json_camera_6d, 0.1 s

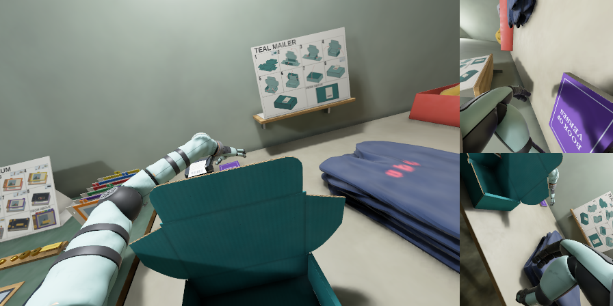R 376 144 67, 36 81 47, -39 -33 86, 48, tips 12 9 105, 18 69 105, 4 69 105. L 5 33 705, 5 45 89, -96 27 -9, 81, tips 12 26 94, 18 -105 94, 3 -105 95. Base. Head 34 8. Camera 1203, -20 -88 -43
{"right": {"position": [0.376, 0.144, 0.067], "rotation": [-0.852, 0.488, -0.191, -0.385, -0.334, 0.860], "gripper": 0.048, "thumb": [0.012, 0.009, 0.105], "index": [0.018, 0.069, 0.105], "middle": [0.004, 0.069, 0.105]}, "left": {"position": [0.005, 0.033, 0.705], "rotation": [0.282, 0.850, -0.444, -0.958, 0.273, -0.086], "gripper": 0.081, "thumb": [0.012, 0.026, 0.094], "index": [0.018, -0.105, 0.094], "middle": [0.003, -0.105, 0.095]}, "base": [0.000, 0.000, 0.000], "head": [0.593, 0.146]}

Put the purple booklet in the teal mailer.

{"right": {"position": [0.376, 0.144, 0.067], "rotation": [-0.852, 0.487, -0.192, -0.385, -0.334, 0.861], "gripper": 0.048, "thumb": [0.012, 0.009, 0.105], "index": [0.018, 0.070, 0.105], "middle": [0.004, 0.069, 0.105]}, "left": {"position": [0.003, 0.051, 0.707], "rotation": [0.261, 0.793, -0.551, -0.959, 0.280, -0.051], "gripper": 0.081, "thumb": [0.012, 0.026, 0.094], "index": [0.018, -0.105, 0.094], "middle": [0.003, -0.105, 0.095]}, "base": [0.000, 0.000, 0.000], "head": [0.593, 0.147]}
